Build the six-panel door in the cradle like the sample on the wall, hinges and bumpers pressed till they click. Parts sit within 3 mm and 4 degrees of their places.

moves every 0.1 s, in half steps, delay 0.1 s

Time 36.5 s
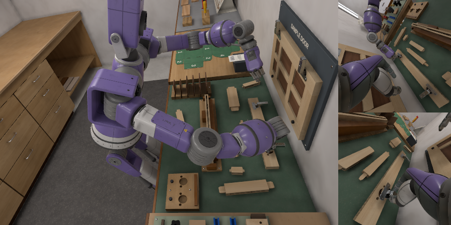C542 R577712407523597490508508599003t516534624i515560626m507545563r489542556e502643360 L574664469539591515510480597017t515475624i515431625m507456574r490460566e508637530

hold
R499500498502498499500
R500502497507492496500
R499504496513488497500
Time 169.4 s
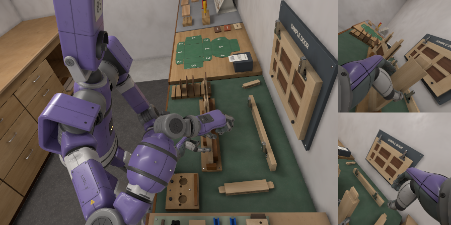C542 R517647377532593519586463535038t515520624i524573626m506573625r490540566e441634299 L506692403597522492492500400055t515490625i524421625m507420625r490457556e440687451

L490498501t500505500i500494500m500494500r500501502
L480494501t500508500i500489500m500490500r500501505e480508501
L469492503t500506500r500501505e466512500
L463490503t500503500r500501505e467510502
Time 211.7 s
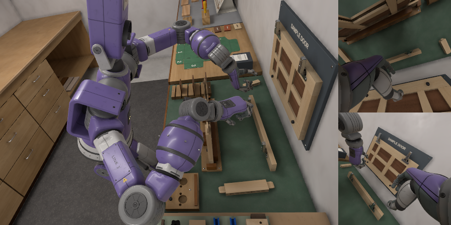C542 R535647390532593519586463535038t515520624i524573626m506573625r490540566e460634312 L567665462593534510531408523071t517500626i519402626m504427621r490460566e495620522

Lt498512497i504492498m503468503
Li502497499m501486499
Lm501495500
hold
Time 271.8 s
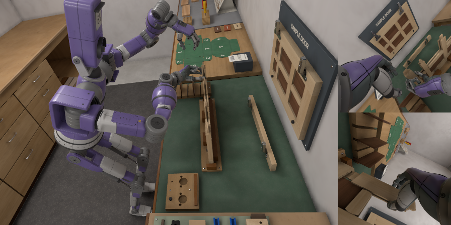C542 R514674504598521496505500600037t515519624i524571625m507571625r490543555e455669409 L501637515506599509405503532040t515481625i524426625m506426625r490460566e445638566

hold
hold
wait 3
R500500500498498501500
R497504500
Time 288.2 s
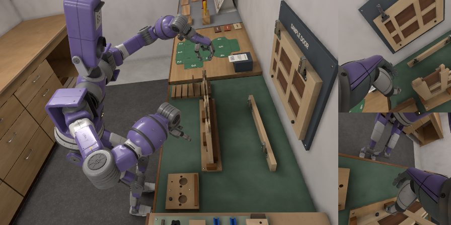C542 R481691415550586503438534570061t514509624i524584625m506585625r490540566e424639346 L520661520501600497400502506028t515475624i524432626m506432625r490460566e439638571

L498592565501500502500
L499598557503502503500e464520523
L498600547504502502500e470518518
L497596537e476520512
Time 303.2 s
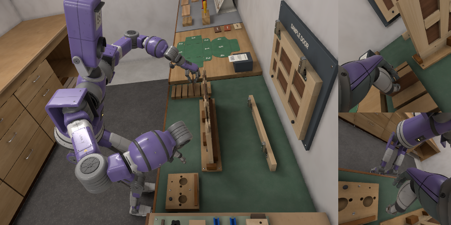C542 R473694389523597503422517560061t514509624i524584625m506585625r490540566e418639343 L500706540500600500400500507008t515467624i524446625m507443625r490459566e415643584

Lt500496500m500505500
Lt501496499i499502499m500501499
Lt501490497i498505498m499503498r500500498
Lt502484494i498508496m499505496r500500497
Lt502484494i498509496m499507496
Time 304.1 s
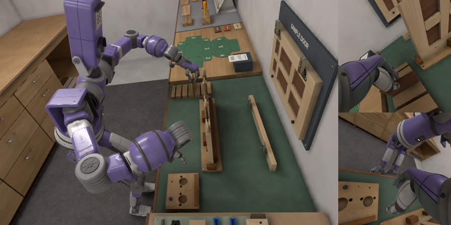C542 R473694389523597503422517560061t514509624i524584625m506585625r490540566e418639343 L500704540500600500400500507001t515464624i525448626m507447625r490459561e415643584

L499420498
L500402487499500498500
L501398473r500499497
L500408445e539484487
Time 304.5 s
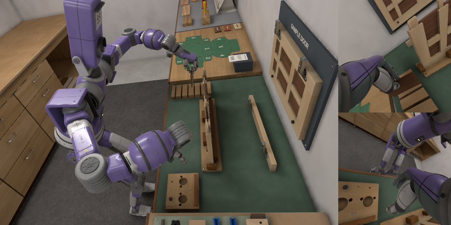C542 R473694389523597503422517560061t514509624i524584625m506585625r490540566e418639343 L500686538501600500400501507001t515464624i525449625m507447625r490459559e414640584

L499422416502500499500
L497434405r500499499
L496438398499500498500
L496440395
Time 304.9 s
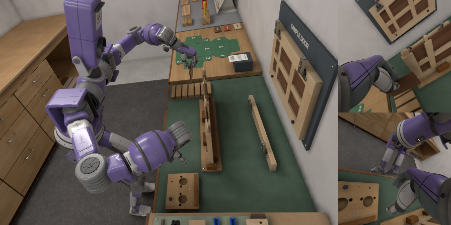C542 R473694389523597503422517560061t514509624i524584625m506585625r490540566e418639343 L500669520502600500400502507001t515464624i525449625m507447625r490458556e425637580

L496446395e584478444
L496450395
L497450392500502500500
L497452392
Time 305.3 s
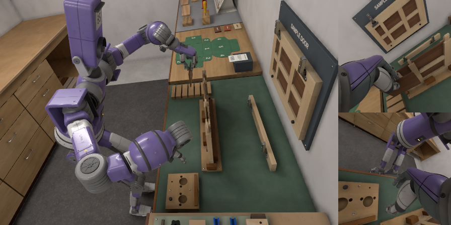C542 R473694389523597503422517560061t514509624i524584625m506585625r490540566e418639343 L499656494502600500400502507001t515464624i525449625m507447625r490457556e448632563

L498454393e566462411
L498456391e560460404
L500458389e553462399
L503462387e542462392
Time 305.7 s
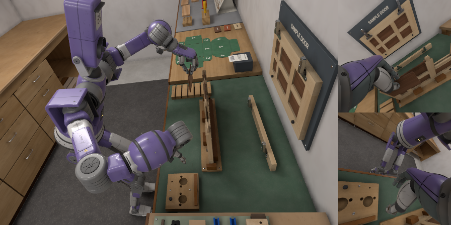C542 R473694389523597503422517560061t514509624i524584625m506585625r490540566e418639343 L498647473502600500400502507001t515464624i525449625m507447625r490457556e458626549

L504464385e532462393
L505470387e524470393
L508472387e514470390
L514478385e501458394
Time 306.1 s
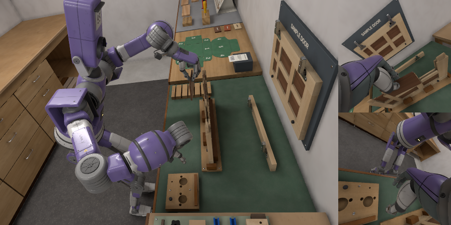C542 R473694389523597503422517560061t514509624i524584625m506585625r490540566e418639343 L500640449502600500400502507001t515464624i525449625m507447625r490457556e466618525

L522486388499500496500e492462399
L532500406e491482410
L541518425499500496500
L539524456499500496500
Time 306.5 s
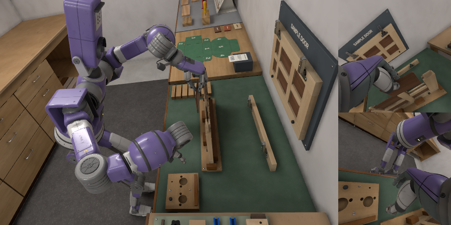C542 R472694389523597503422517560061t514509624i524584625m506585625r490540566e418639343 L506639424503600500400503507001t515464624i525449625m507447625r490457556e464612498

L529524485
L518516500
hold
hold
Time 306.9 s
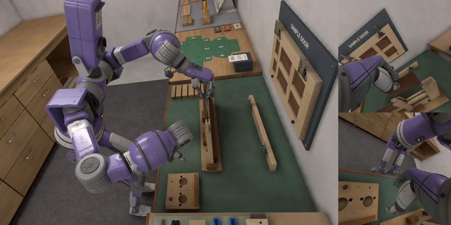C542 R473694389523597503422517560061t514509624i524584625m506585625r490540566e418639343 L510642422504600500400504507001t515464624i525449625m507447625r490457556e465614495

hold
L500500500
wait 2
L500500500500496500500e497492497
L500502500503488500500e491480489
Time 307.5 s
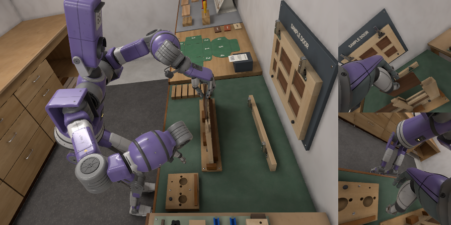C542 R473694389523597503422517560061t514509624i524584625m506585625r490540566e418639343 L510643422505600500400505507001t515464624i525449625m507447625r490457556e465614496

L500504500503486500500e490478488
L499508498
L500510500e498496501
L501512502e500498506
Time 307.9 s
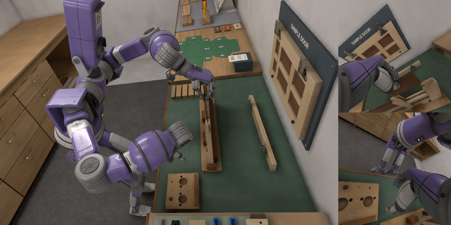C542 R472694389523597503422517561061t514509624i524584625m506585625r490540566e418639343 L510644422504600501400504500001t515464624i525449625m507447625r490457556e463611494

L501510502
L500510500
L500512500
L500512500i496510496r500499500
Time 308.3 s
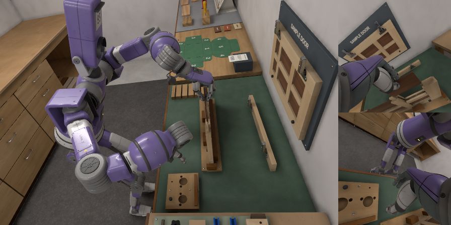C542 R473694389523597503422517560061t514509624i524584625m506585625r490540566e418639343 L511647422504600501400504500001t515464624i525449625m507447625r490457556e464611494

L500512500
L500510500
L500512500
L500512500
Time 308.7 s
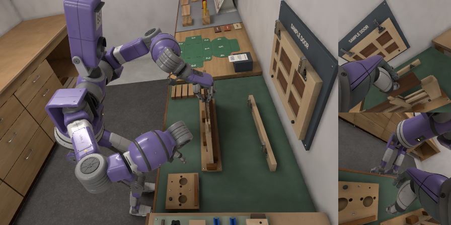C542 R473694389523597503422517560061t514509624i524584625m506585625r490540566e418639343 L511649422505600501400505500001t515464624i523448626m507447625r490457556e464612495

L500512500
L500510500
L499510498
L499510498
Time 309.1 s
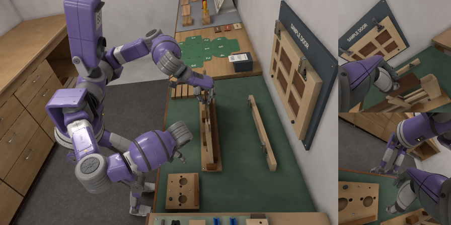C542 R473694389523597503422517560061t514509624i524584625m506585625r490540566e418639343 L511652422504600501400504500001t515464624i523448626m507447625r490456556e465614495

L500508500
hold
hold
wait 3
L498514501497500500500
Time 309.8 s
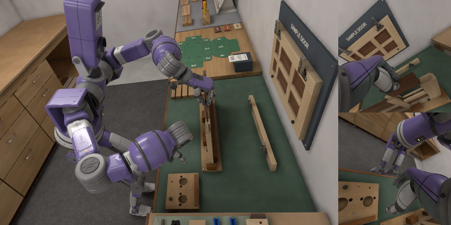C542 R473694389523597503422517560061t514509624i524584625m506585625r490540566e418639343 L511653422505600501400505500001t515464624i523448626m507447625r490456556e465614495

L498528501497502500500
L500544500
L500554500e505520509
L500556500
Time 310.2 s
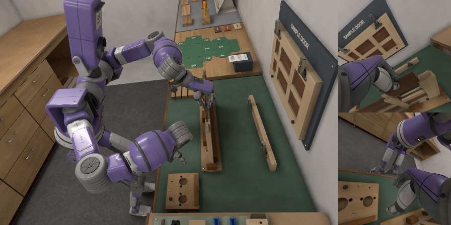C542 R473694389523597503422517560061t514509624i524584625m506585625r490540566e418639343 L510660422505600500400505501001t515464624i523448626m507447625r490456556e466619497

L500550500499500498500
L499538498
L500524500
hold
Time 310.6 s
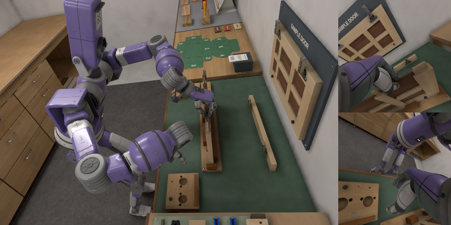C542 R473694389523597503422517560061t514509624i524584625m506585625r490540566e418639343 L510669422505600499400505501001t515464624i523448626m507447625r490456556e467622497

L500502500
hold
L500502500
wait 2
Ri500501501m500499500
Rt500495500i498506501m499488496
Rt500488500i495514500m499470481
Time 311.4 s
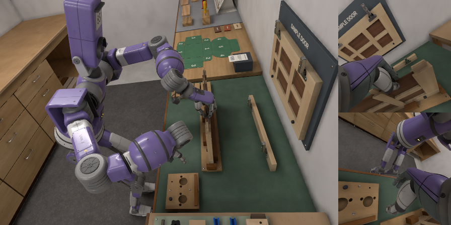C542 R472694389523597503422517560061t514509625i524585626m506584625r490540566e418639343 L510670422505600499400505501001t515464624i523448626m507447625r490456556e467623497

Rt501482499i494517498m500465463
Rt501484498i494514497m501474461
Ri496508498m501488472
Rt500496499m501496488
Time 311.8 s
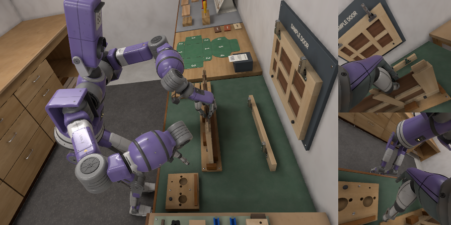C542 R472694389523597503422517560070t515490623i517604624m506545585r490540566e418639343 L510670422505600499400505501001t515464624i523448626m507447625r490456556e467623497

Rm500498493
Rm500500495
hold
hold
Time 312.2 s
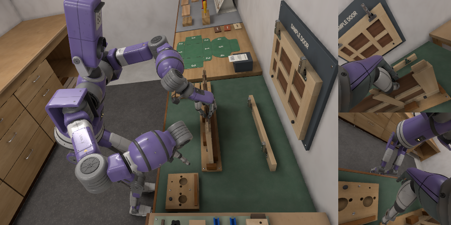C542 R472694389523597503422517560072t515488623i515606623m506543574r490540566e418639343 L510670422505600499400505501001t515464624i523448626m507447625r490456556e467623497

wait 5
R500502494500498503500t500510502i500489502 Lt502490497i499506498m499504498
R498504489500496506500t500515502i500484502 Lt500498500i500501500m500501500
R496508483499496508500t500515499i500484497 Lt500501500i500499500m500499500
R493510477498494510500t500511494i500488490 Lt500501500i499499500m500498500
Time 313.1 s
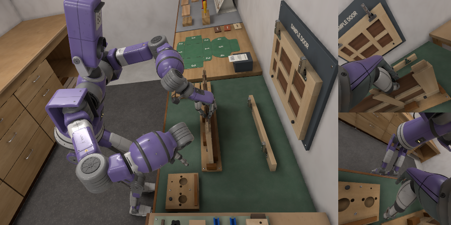C542 R472695387520598503420514559051t515501625i515590625m506543574r490540566e419640344 L510670422505600499400505501003t514465624i524448626m507446625r490456556e467623497

R492510470499492511500t500510488i500488483 Lt500502500i499498500m500498500
R490512464499490514500t501511484i501489486 L500498500t500502500i500497500m500497500
R487516458499488517500t501510488i501490493 L500484500t500507500i500489500m500491500r500501503
R486518454497486518500t501512493i501490498 L500468500t501507500i500489500m500491500r500502506
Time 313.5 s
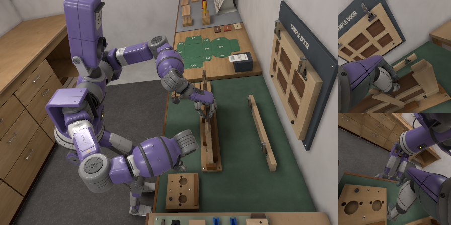C542 R470697381511599504416507553031t516514611i516576608m506543574r490540566e420640344 L510670422505600500400505501008t514467624i523445626m507443625r490457556e467623497

R485518452496486517500t501510498i501495500 L498464501501500502500t501504500m500493500r500503507
R484522451496486517500t500504499i500495500 L497468500i501497499r500502506
R481526450496486514500i500497500e505502503 L499480498t500499500r500501504
R481528453497490508500t500499500
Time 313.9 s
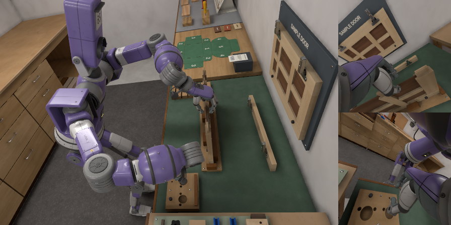C542 R466702370497600502410497544018t517523607i517569608m506543574r490540566e422642345 L510663422505600500400505501022t515472624i523435625m507435625r490460564e467620497

R482530458497494503500t500502500 Li500499500
R481534463497496497500t501504500 Lr500500501
R486534475496498493500t500503499i500496499
R491536487498502491500t500501500i500500499
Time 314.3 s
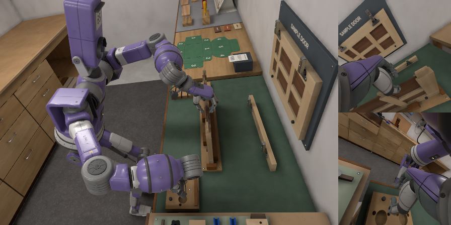C542 R462709361497600500408497540015t517525606i517567608m506543574r490540566e420643344 L510663422505600500400505501022t515472624i524435625m507435625r490460566e466620497

R496532495t500501500i500501500
R499526498
R500520500
R500514500
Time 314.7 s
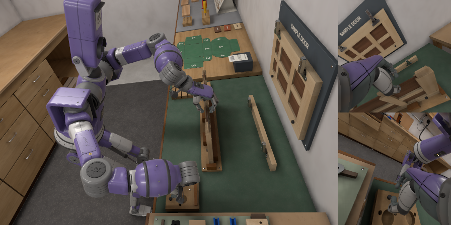C542 R461716360500600500409500541014t517527606i517567608m506543574r490540566e418646344 L510663422505600500400505501022t515472624i524435625m507435625r490460566e466620497

hold
hold
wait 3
R501510502
R501522502
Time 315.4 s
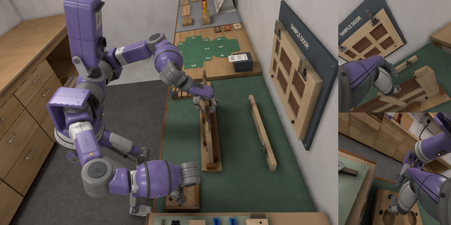C542 R461716360500600500409500541014t517527606i517567608m506543574r490540566e418646344 L510663422505600500400505501022t515472624i524435625m507435625r490460566e466620497

R500526500499498498500
R500524500
R500522500
R500518500
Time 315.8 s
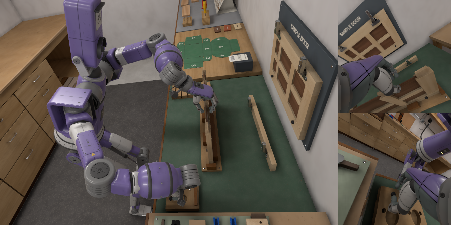C542 R461722360500600499408501540014t517527606i517567608m506543574r490540566e419648345 L510663422505600500400505501022t515472624i524435625m507435625r490460566e466620497

R500512500
hold
hold
Rt500505500i500496501
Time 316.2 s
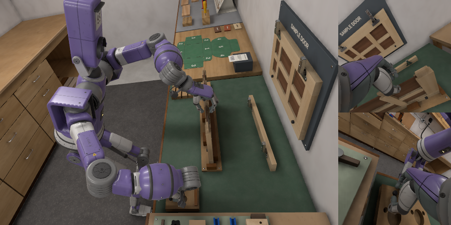C542 R461724360500600499408501540013t517527606i517567607m506543574r490540566e419649345 L510663422505600500400505501022t515472624i524435625m507435625r490460566e466620497

hold
Ri500496501
Ri500495500
hold
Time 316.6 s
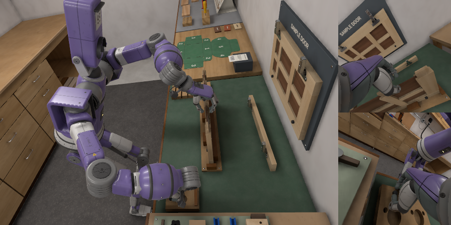C542 R461724360500600499408501540007t517531606i518564607m506543574r490540566e419649345 L510663422505600500400505501022t515472624i524435625m507435625r490460566e466620497

Rt500501500i500495500
Rt500502500i500496501
Rt500503500i500496501
Rt500499500i500496500
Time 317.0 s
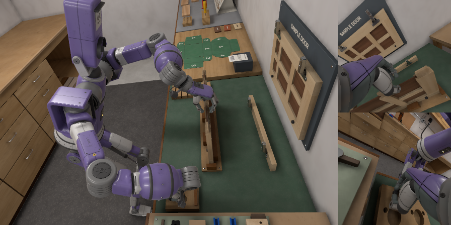C542 R461724360500600499408501540003t517533606i518559608m506543574r490540566e419649345 L510663422505600500400505501022t515472624i524435625m507435625r490460566e466620497

Rt500500499i500499499
Rt501503498i501497498m500500498r500500499
Rt501507497i501496498m500500497r500500497
Rm500500497
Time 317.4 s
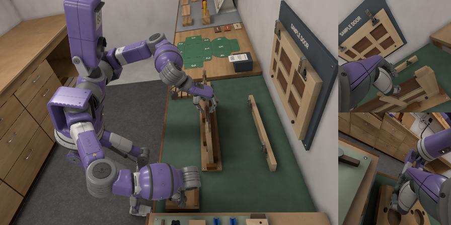C542 R461724360500600499408501540003t517533606i519558607m506543573r490540565e419649345 L510663422505600500400505501022t515472624i524435625m507435625r490460566e466620497

Ri501494498m500500497r500500497
Rm500500497r500500497
Rm500500497
Rm500500497r500500497
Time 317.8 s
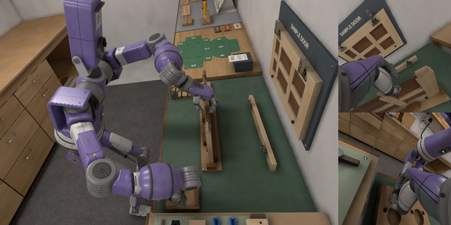C542 R461724360500600499408501540002t517534606i519558607m506543569r490540561e419649345 L510663422505600500400505501022t515472624i524435625m507435625r490460566e466620497

hold
R500502500m500500497r500501497
hold
R500498500
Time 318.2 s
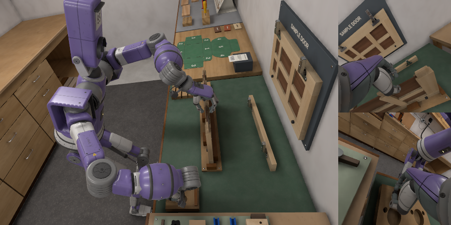C542 R461724360500600499408501540002t517534606i519558607m506543565r490541558e419649345 L510663422505600500400505501022t515472624i524435625m507435625r490460566e466620497

R500494500m500501498r500501499
R500492500
R500492500
R500490500m500501499r500501499
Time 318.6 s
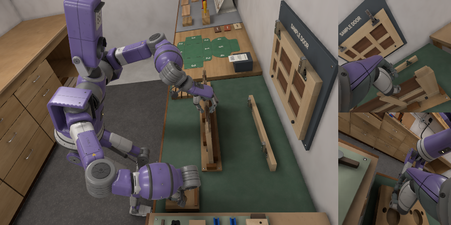C542 R461722360501600499408501540002t517534606i519558608m506544563r490542557e419648345 L510663422505600500400505501022t515472624i524435625m507435625r490460566e466620497

R500484500
R500480500
R500484500
R500492500
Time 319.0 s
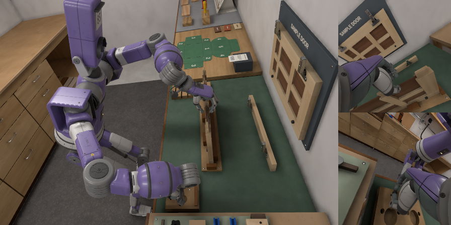C542 R461719360501600499408501540003t517534606i519558608m506545562r490543556e418647344 L510663422505600500400505501022t515472624i524435625m507435625r490460566e466620497

hold
hold
R498482501502502499500e496486495
R501462510502502496500
